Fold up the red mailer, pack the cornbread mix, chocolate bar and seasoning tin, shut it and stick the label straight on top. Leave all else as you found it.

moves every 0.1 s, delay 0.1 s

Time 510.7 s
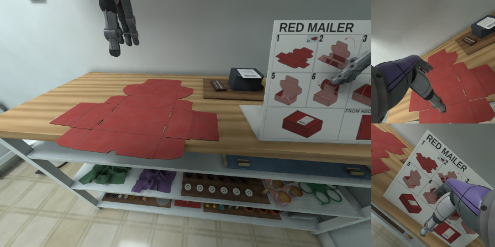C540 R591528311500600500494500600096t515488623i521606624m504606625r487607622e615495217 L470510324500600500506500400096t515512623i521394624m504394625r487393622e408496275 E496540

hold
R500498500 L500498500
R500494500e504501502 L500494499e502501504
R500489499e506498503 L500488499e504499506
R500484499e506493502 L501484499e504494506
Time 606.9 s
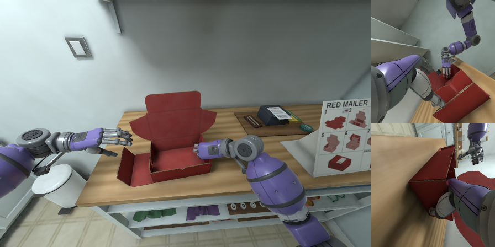C540 R519616340495574567401504487005t512538623i520557624m504559623r487558622e577602252 L440591324565572525426568499087t515504625i521402626m504403626r487402622e382565244 E496540

L506525501501500497500t500505499i500495499m500494500r500494500
L506526501501500498500t500503499
L508524501500501498500t500504499i500496499m500495500r500496500
L509522501500501498500
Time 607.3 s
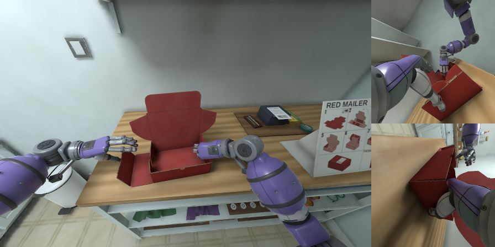C540 R519616340495574567401504487005t512538623i520557624m504559623r487558622e577602252 L442601325568568525429571500096t515509624i521398625m504396626r487396622e386573245 E496540

L510517502
L510514502
L506508502
L502504501
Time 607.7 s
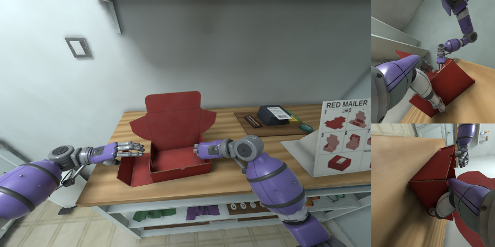C540 R519616340495574567401504487005t512538623i520557624m504559623r487558622e577602252 L447609325570567525431572501096t515512623i521394624m504393626r488394622e390578247 E496540

hold
hold
L505502501
L509501502t500502499
L510495502
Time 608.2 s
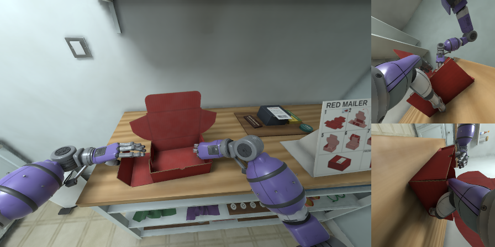C540 R519616340495574567401504487005t512538623i520557624m504559623r487558622e577602252 L448609326570567525430572500096t515511623i521394624m504393626r488394622e391578247 E496540

L509488502
L509482502
L509480502t501496501e495492502
L511480502t501495502
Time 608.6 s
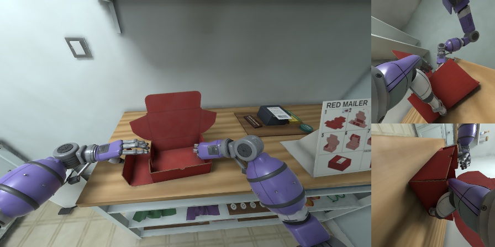C540 R519616340495574567401504487005t512538623i520557624m504559623r487558622e577602252 L451605326569568525430572500096t515516621i521394624m504393626r488394622e390578247 E496540

L512481502
Rt503514495i500494498m500500501 L514482503t501493502
L514484503t501491503
L510491501t500491503
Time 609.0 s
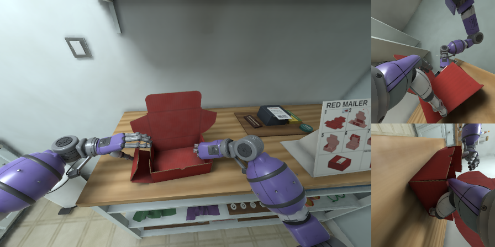C540 R520616340495574567401504487005t512538623i520557624m504559623r487558622e577602252 L456597327569568525430571500096t516517621i521394624m504393626r488394622e389575248 E496540

Rm500499499 L503497500t500491503
L492500498t501491502
L482504497t501492502
L477516496t501495501
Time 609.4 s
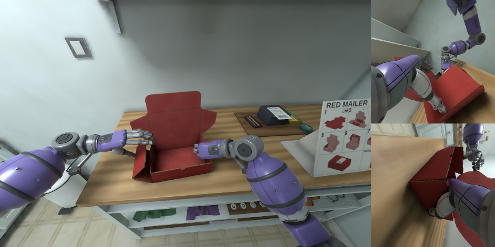C540 R519616340495574567401504487005t513538623i521557624m504559624r487558622e577602252 L456595327569568525430571500096t515511623i521394624m504393626r488394622e388574248 E496540

L479528496
L487534497t500503499e505508499
L494529499t499505499
L498517500t499506499
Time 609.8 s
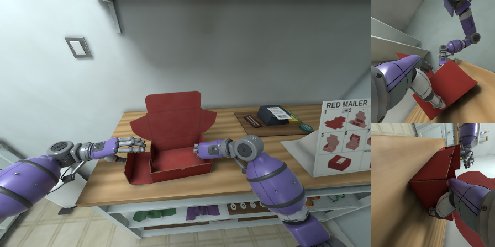C540 R519616340495574567401504487005t513538623i521557624m504559623r487558622e577602252 L448604326570567525431572500096t516506624i521394624m504393626r488394622e389577247 E496540

L500507501
hold
L500500500
hold
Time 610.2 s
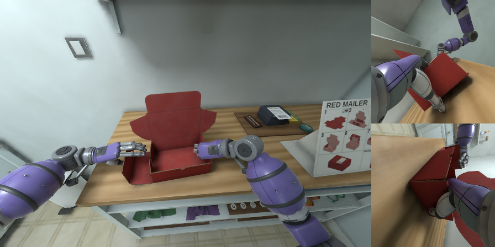C540 R519616340495574567401504487005t513538623i521557624m504559623r487558622e577602252 L448609326570567525431572501096t515512623i521394624m504393626r488394622e390578247 E496540

hold
L508500502
L516500503
L518497504500500499500
L516494503500500498500
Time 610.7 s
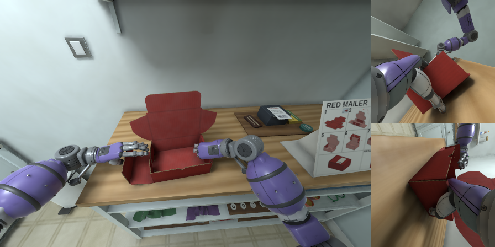C540 R519616340495574567401504487005t513538623i521557624m504559623r487558622e577602252 L451609326570567525431572500096t515512623i521394624m504393626r488394622e391579248 E496540

L513486502501500497500
L512481502501501496500
Rt502515495 L514479502t501495502
L517481503t501494502e500497505
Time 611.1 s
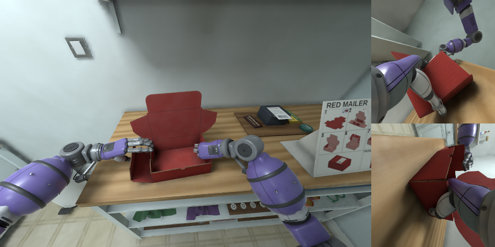C540 R520616340495574567401504488005t513537623i521557624m504559623r487558622e577602252 L457603327572565525433574501096t514516621i521394624m504393626r488394622e392579249 E496540

L521484504t501493502e501497507
L523487505e503500508
L523492504e506503508
L520495504e507504507
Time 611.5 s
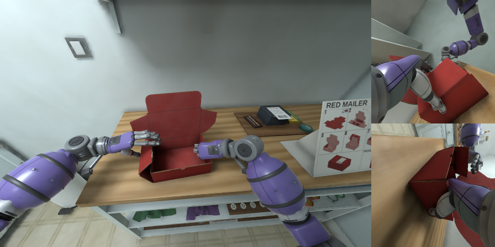C540 R520616340495574567401504488005t512537623i521557624m504559623r487558622e577602252 L465596329573564524434575501096t515512623i521394624m504393626r488394622e392578251 E496540

L513498502e505503504
Rt503515495 L506500501500500499500t501497501e502502502
hold
hold
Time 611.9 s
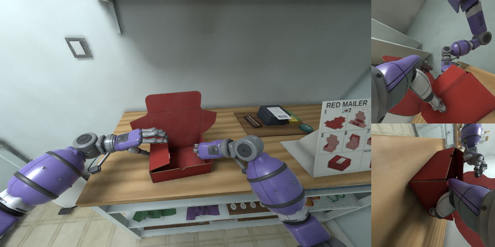C540 R519616340495574567401504487005t512537623i521557624m504559623r487558622e577602252 L470595330573564524434575501096t515512623i521394624m504393626r488394622e394579253 E496540

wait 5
Lt501496501
hold
Lt501495501
hold
Lt501496500
hold
hold
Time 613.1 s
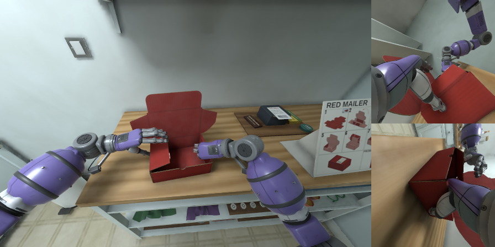C540 R520616340495574567401504488005t512537623i521557624m504559623r487558622e577602252 L470595330573564525434575502096t515510623i521394624m504393626r488394622e394579253 E496540

Lt500497501
Lt500498501
hold
hold
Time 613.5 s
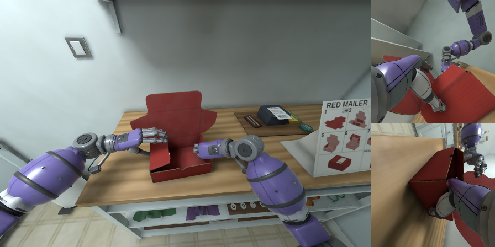C540 R520616340495574567401504488005t512537623i521557624m504559623r487558622e577602252 L471595330573564525434575502096t515511622i521394624m504393626r488394622e394579253 E496540

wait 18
Lt500498500
hold
hold
hold
hold
hold
Lt500497501
hold
hold
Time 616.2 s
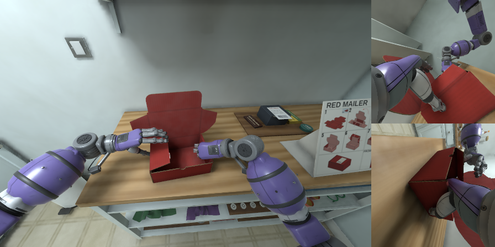C540 R520616340495574567401504488005t512537623i521557624m504559623r487558622e577602252 L470595330573564525434575501096t515511623i521394624m504393626r488394622e394579253 E496540

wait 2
Lt500497500
Rr501498500
hold
Lt500497501
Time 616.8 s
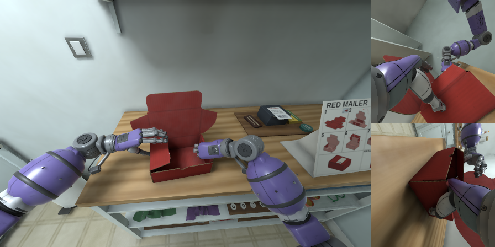C540 R520616340495574567401504488005t513537623i521557624m504559623r487558622e577602252 L470595330573564525434575501096t515510622i521394624m504393626r488394622e394579253 E496540

Rt503516494
Ri500495498
hold
Rr500497499
Ri500495499
Lt500497501
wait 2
R499502500
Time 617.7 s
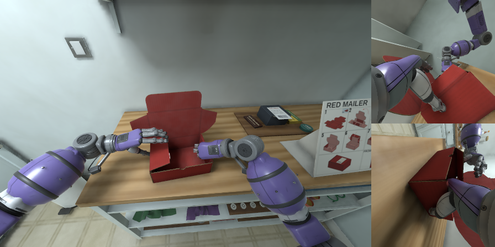C540 R520616340495574567401504487005t513538623i521557624m504559623r487558622e577602252 L471595330573564525434575501096t515511623i521394624m504393626r488394622e394579253 E496540

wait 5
Lt501497500
hold
hold
L500501500501500499500t500496502i500502501m500502500r500502500
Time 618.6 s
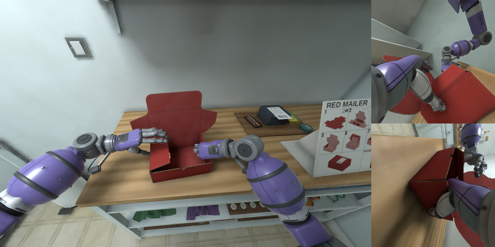C540 R520616340495574567401504487005t513538623i521557624m504559623r487558622e577602252 L470595330573564525434575501096t515510623i521394624m504393626r488394622e394579253 E496540

L498502499502500498500t500494502i500504502m500504500r500504500
Rt504515494 L497502499r500503500
L498502500502501499500t500493503i500504501m500501500
L498503500502501499500r500504500
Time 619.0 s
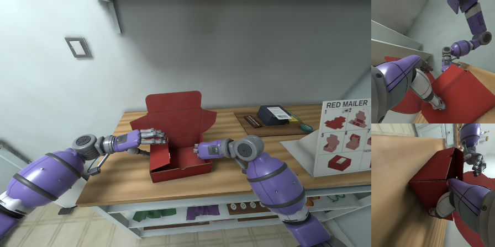C540 R520616340495574567401504487005t513538623i521557624m504559623r487558622e577602252 L470595329574562526435576503095t515508624i521398625m504397626r488397622e394580252 E496540

L498503499502500498500t500498501i500503500m500502500r500502500
L498503499502500498500t499500500m500504500r500503500
L498503499t500502500i500503500r500503500
L498503500502501499500m500504500
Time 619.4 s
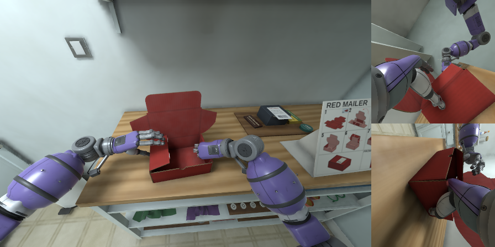C540 R520616340495574567401504487005t513538623i521557624m504559623r487558622e577602252 L469596329575560527437577506091t515507625i521402626m504399626r488400622e395581252 E496540

L497503500502500498500t500496501m500500499r500505500
L497503499502500498500t500492502i500503501m500501500
Rt503515495 L497502499t500492502
L498502500502501499500
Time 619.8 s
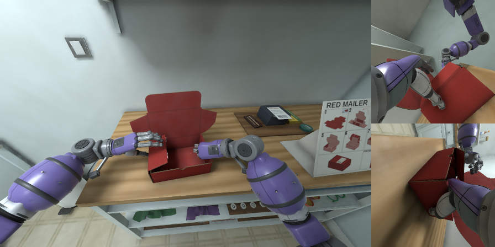C540 R520615340495574567401504487005t513538623i521557624m504559623r487558622e577602252 L467597329577558529438578508087t515505625i521404626m504401625r488405622e395582251 E496540

L499502500503500500500
L499502499i500501500
L499502499502500500500
L499502500502500500500t500497500
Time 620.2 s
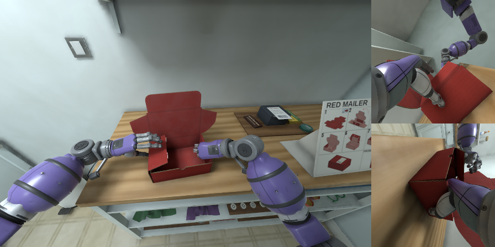C540 R519615340495574567401504487005t513538623i521557625m504559623r487558622e577602252 L467598328577557530438578510083t515502626i521406627m504401626r488405622e395583250 E496540

L499502500502500501500
L499502500503500501500
L499502499503500500500t500498500m500501500r500501500
L500503499503500501500i500501500
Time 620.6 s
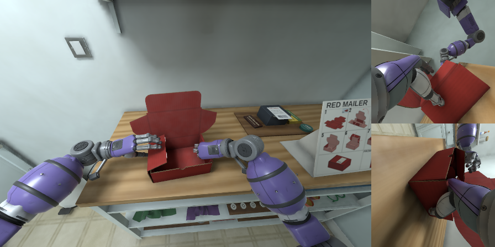C540 R519615340495574567401504487005t513538623i521557625m504559623r487558622e577602252 L466599328576556533437577513081t515500626i521406627m504401626r488405622e396583250 E496540

L500503500503499503500t500498500r500502500
L500503500504499504500m500501500
L500503500504499504500
L500503500504499504500t500499500i500501500m500501500
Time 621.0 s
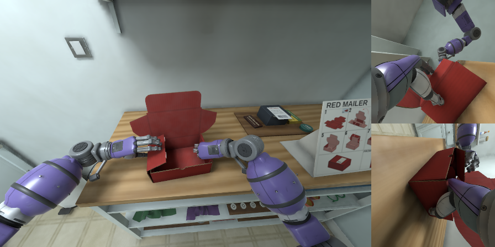C540 R519615340495574567401504487005t513538623i521557625m504559623r487558622e577602252 L466600328573558536434573517079t515499626i520407627m504403626r488407622e395583249 E496540

L500503500504498504500m500501500
L500503500504498504500t500499500r500501500
L499502500504499504500t500499500m500501500
L500502500
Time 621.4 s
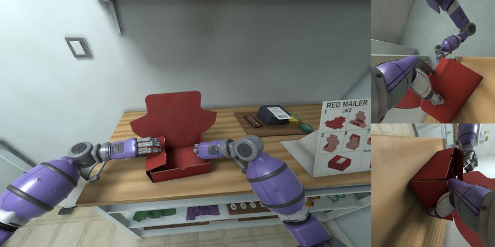C540 R519615340495574567401504487005t513538623i521557625m504559623r487558622e577602252 L466601328569560541429568519077t515498626i520408627m504403626r488408622e394582247 E496540

L500501500t500498500i500501500m500501500
Lt500497500i500502500m500501500r500501500
Lt500499500
Lt500499500m500501500
Lr500501500
Lt500498500
L500501500m500501500
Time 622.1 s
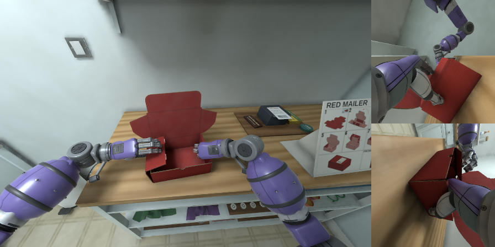C540 R519615340495574567401504487005t513538623i521557625m504559623r487558622e577602252 L466601328568560542429567520075t515497625i520409626m504405626r488409622e394582247 E496540

hold
Li500501500r499501500
Lt500498500m500501500
L500501500
Li500502500r500501500
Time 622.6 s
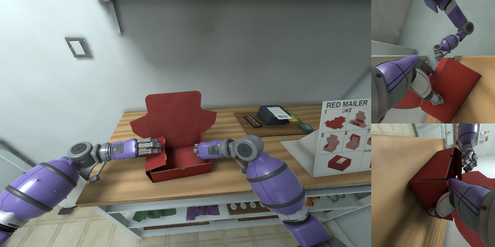C540 R519615340495574567401504487005t513538623i521557625m504559623r487558622e577602252 L466601328568560542429567520074t515497625i520410626m504406626r487410622e394582247 E496540

Lt500498500
Rm500500501 L500501500m500501500
Lt501497500r500501500e498497501
hold
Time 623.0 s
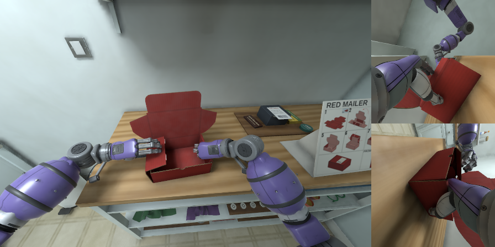C540 R519615340495574567401504487005t513538623i521557625m504559624r487558622e577602252 L466602328568560542429567520072t515496625i520411626m504406626r487411622e394582247 E496540

Rm500499499 Lt501497500i501502500m500501500r500501500
Lr500501500
Lm500501500
Lt501497500i500502500m500501500r500502500
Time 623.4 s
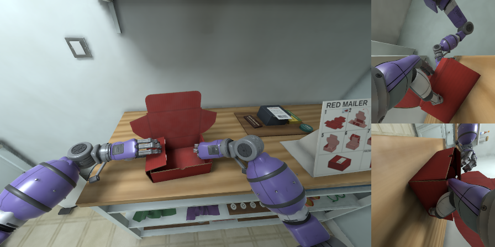C540 R519616340495574567401504487005t513538623i521557625m504559624r487558622e577602252 L465602328568560542429567520070t515495625i521412626m504408626r487412622e393582247 E496540

Lt501496500i500502499
L500501501m500502500
Lt500496500i500502500r500502500
Ri500494498 L501501500t500495500i500503500m500503500r500503500
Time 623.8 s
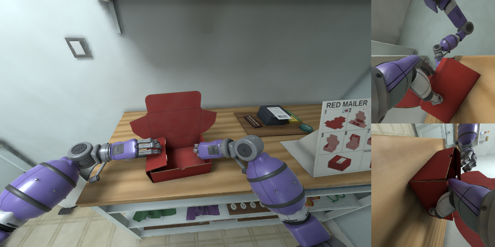C540 R519616340495574567401504487005t513538623i521557625m504559624r487558622e577602252 L465602328568560542429567520068t515494625i521413626m504409626r487413622e393582247 E496540

Li500504500m500503500
L500501500t500495500r500502500
Lt501494500i500503500m500503500r500502500
Rm500500501 Li500503500r500503500
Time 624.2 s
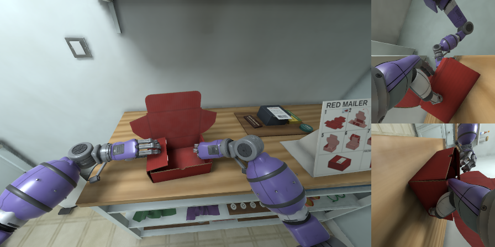C540 R519616340495574567401504487005t513538623i522557625m504559624r487558622e577602252 L466602328568560542429567520063t515492625i521416625m504412626r487416622e393582247 E496540

Lt501494500i500504500m500503500
Lr500503500
Rm500499499 Lt501494500i500504500m500503500r500503500
Lt500494499
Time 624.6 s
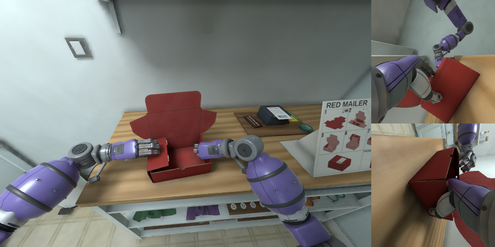C540 R519616340495574567401504487006t513538623i522557625m504559625r487558622e577602252 L465602328568560542429567520058t515489625i521418626m504415626r487419622e393582247 E496540

Lt500494499i500504499m500503499r500502500
Lt500493499i500504499m500503499r500503500
Li500505500m500504500r500504500
Lt500493499r500504500
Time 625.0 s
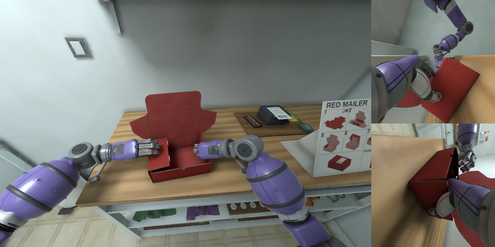C540 R519616340495574567401504487005t513538623i522557625m504559624r487558622e577602252 L465602328568560542429567520051t515486624i521422625m504418625r487422622e393582247 E496540

Li500504500m500503500r500503500
Lt500493500i500505500m500503500r500503500
L501500500502499503500m500503500r500503500
L501501500505497505500t500494500i500504500m500503500
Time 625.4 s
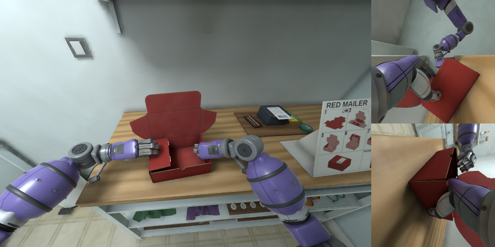C540 R519616340495574567401504487005t513538623i522557625m504559624r487558622e577602252 L465602328568560542429567520044t515482624i521425625m504422625r487426622e393582247 E496540

L501501500507497506500t500493499i500505499m500503499r500503500
L502501500507497507500i500505499m500503500r500503500
L502501500507497507500t500494499i500505499
L502501500507497507500t500494499m500502500r500502500
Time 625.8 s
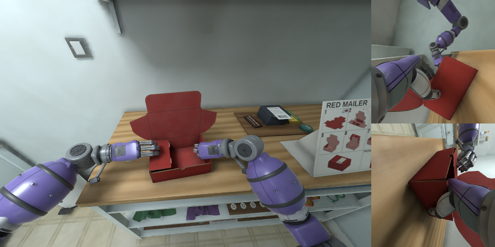C540 R519616340495574567401504487005t513538623i522557625m504559624r487558622e577602252 L466603328561562550422559522038t515480624i521427625m504425625r487430622e392581245 E496540

L501501500505497506500i500504500
L500502500504497504500t499494499r500501500
Rm500501500r500496498 L500502500503498503500m500501500r500501500
L500502500503498503500i500504499m500502500r500502500
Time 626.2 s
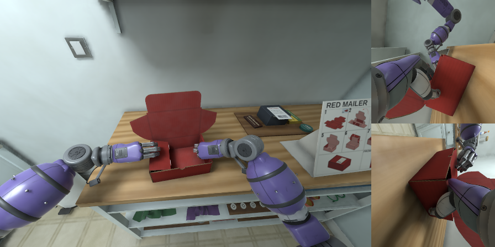C540 R519616340495574567401504487005t513538623i522557625m504559624r487558622e577602252 L466603328553562558417550523034t515478624i521429625m504427625r487432622e390579243 E496540

Rm500499500 L500502501503498503500t500495499
L500502501503498504500i500504499
L500502500503498504500t500496500
L500502500503497504500
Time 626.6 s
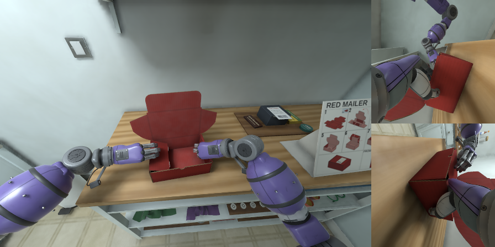C540 R519616340495574567401504487005t513538623i522557625m504559624r487557622e577602252 L466604329549562562414545523031t515476623i521431625m504429625r488434622e389578242 E496540

L500503501501496505500i500504500m500501500r500501500
L501504502499495506500t500497500
L502505502499494507500t501496500i500505500m500502500r500502500
L502505502499494507500t501495499i500506499m500502500e492485506
